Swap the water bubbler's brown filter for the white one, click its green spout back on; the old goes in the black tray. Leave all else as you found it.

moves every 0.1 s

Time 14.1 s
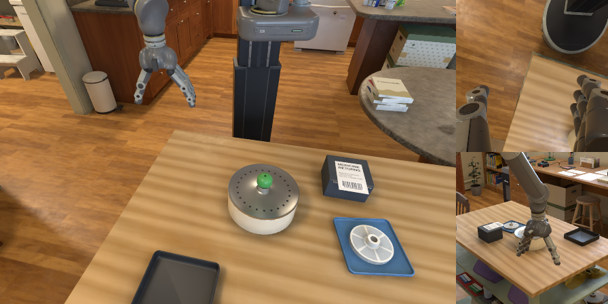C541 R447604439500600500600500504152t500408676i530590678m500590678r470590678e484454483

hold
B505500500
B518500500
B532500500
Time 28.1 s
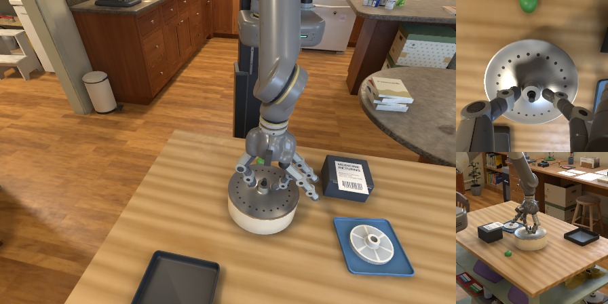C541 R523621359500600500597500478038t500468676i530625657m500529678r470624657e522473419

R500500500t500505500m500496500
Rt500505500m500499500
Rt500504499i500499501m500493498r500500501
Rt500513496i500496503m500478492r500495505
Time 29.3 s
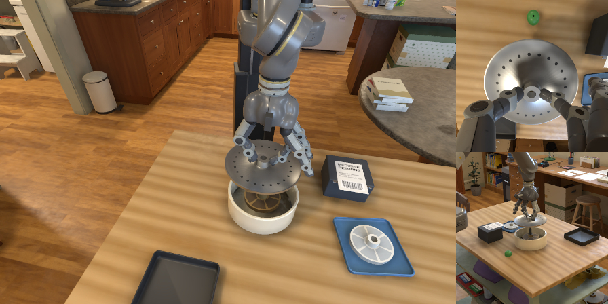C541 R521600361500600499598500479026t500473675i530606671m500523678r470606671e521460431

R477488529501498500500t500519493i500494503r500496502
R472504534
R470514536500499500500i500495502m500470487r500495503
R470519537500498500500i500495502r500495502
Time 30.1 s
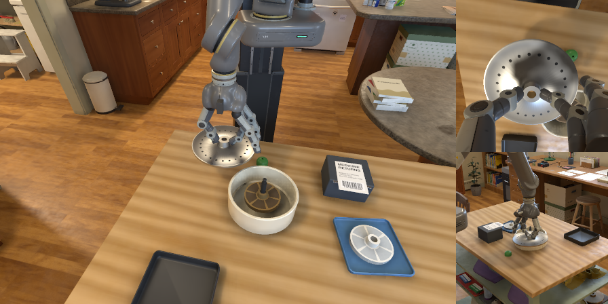C541 R496611394500600500599500484026t500473675i530595676m500523678r470597676e507455441

R476532530500499500500
R482539524500499500500
R488543516500499500500
R493539509500499501500
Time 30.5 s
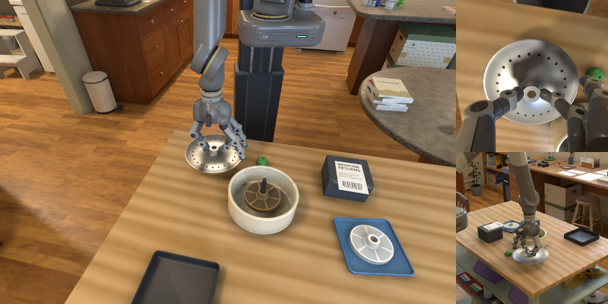C541 R488629404501600500599499486026t500473675i530594677m500523678r470595677e497465436

R497532503500499501500
R500522501
R501513501
hold
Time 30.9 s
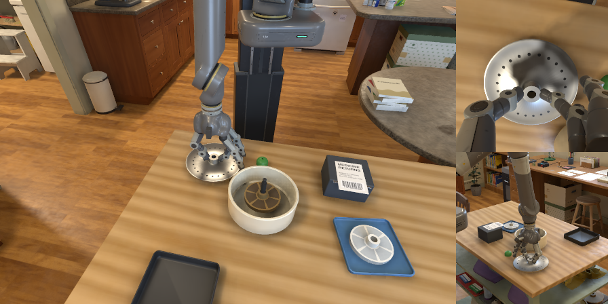C541 R488638404500600500599500486026t500473675i530594677m500523678r470595677e496474430

R500500500
hold
hold
R500500500t500510497m500484495
R500501500t500501500m500499500
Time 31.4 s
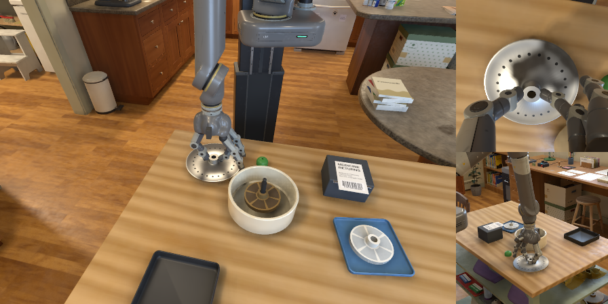C541 R488638404500600500599500486027t500473675i530594677m500524678r470595677e496474430

Rt500499500m500501500
Rt500497500m500502500
Rt500496500m500503500
R500499500t500492500i500509496m500509500r500509496
R500491500i500517491r500517491
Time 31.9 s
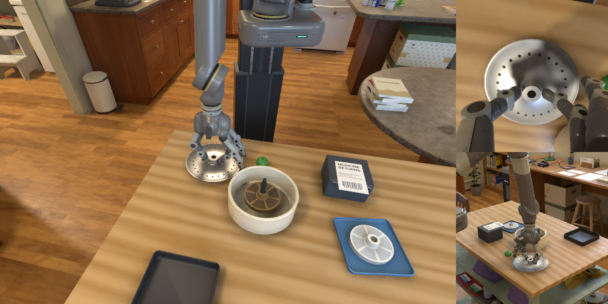C541 R488638404500600500599500486041t500467676i530599675m500531678r470600675e496474430

R501482499499500500500i500521487r500517490
R504469496498500500500i500519487r500514491
R508459491497501500500i500514489r500512491
R515458482496502500500r500510492e521469519
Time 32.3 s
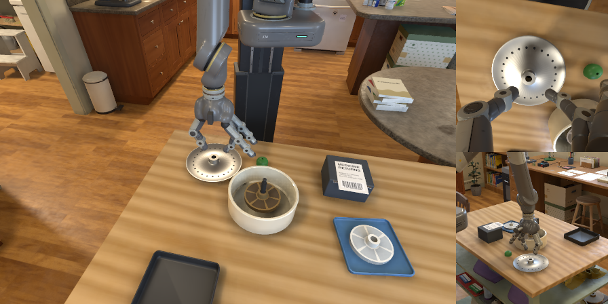C541 R490623401499600496599500485048t500463676i530621660m500535678r470618663e499463437

R522465475495502501500i500504496e526476511
R527473468495501501500i500503498r500505496e525484504
R530480464496501500500r500505496
R531485462495502500500
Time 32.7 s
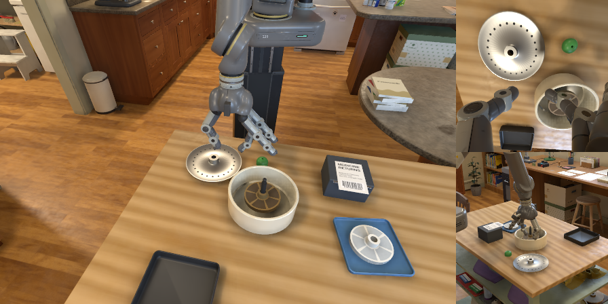C541 R501612388498599489599500483048t500463676i530625657m500535678r470623659e510456439

R531489462495502501500
R532491462495501501500r500502498
R532493461494501501500
R530496463494502501500
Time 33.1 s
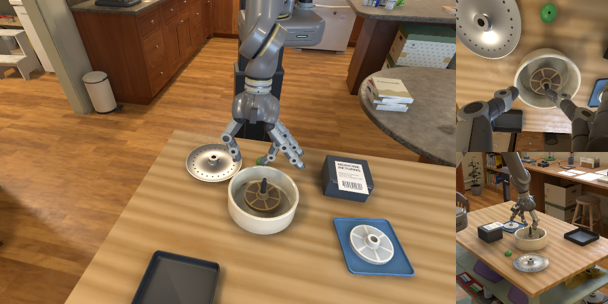C541 R516608368496598481598500480048t500463676i530625657m500535678r470623659e522456435

R528498467495502501500
R520502477496501501500
R511505487496501501500
R504504495
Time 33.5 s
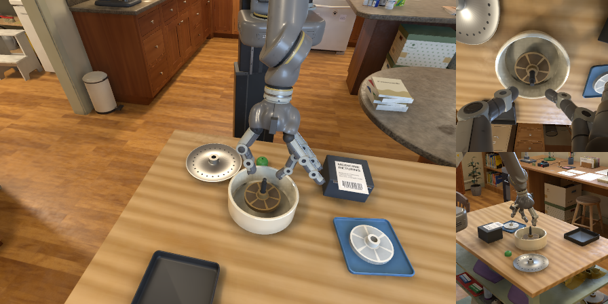C541 R524609359494597476598500478048t500463676i530625657m500535678r470623659e531459430

R501501499498500500500
hold
hold
R499507500t500504500m500496500r500502498
